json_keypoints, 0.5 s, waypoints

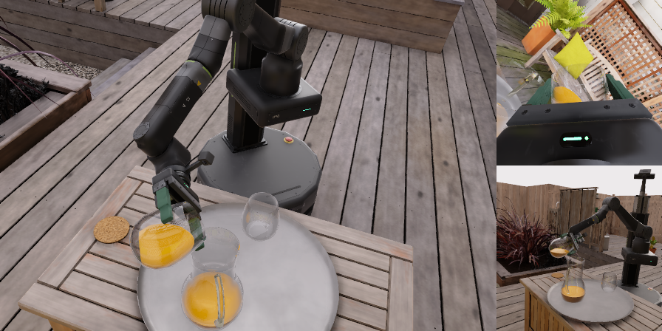R 657 -581 777, 98 -21 0, -11 -51 85, 100. Camera 1120 -733 1362, -65 39 -65, 45 89 8
{"arm": {"points": [540.0, -555.6, 776.8, 663.8, -550.6, 725.5, 650.7, -611.3, 827.9]}}

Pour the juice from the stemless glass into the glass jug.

{"arm": {"points": [543.0, -540.8, 782.1, 662.9, -553.3, 728.3, 658.1, -577.8, 835.1]}}
